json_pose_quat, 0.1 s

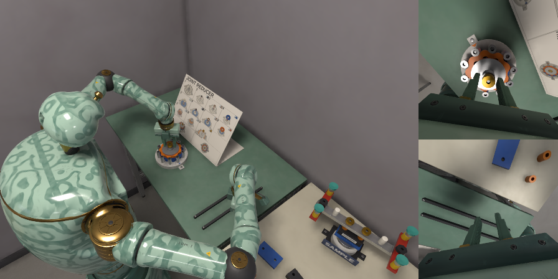R 468 -281 115, 0 0 -100, -81 -59 0, 30. L 447 195 90, 0 0 -100, 75 -67 0, 37. Base. Camera 81 -624 1002, 42 57 -71, 80 -60 0
{"right": {"position": [0.468, -0.281, 0.115], "rotation": [0.002, 0.891, -0.454, -0.001], "gripper": 0.030}, "left": {"position": [0.447, 0.195, 0.090], "rotation": [0.002, -0.913, -0.408, 0.000], "gripper": 0.037}, "base": [0.000, 0.000, 0.000]}

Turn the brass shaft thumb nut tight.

{"left": {"position": [0.448, 0.195, 0.090], "rotation": [0.003, -0.915, -0.404, 0.000], "gripper": 0.000}}
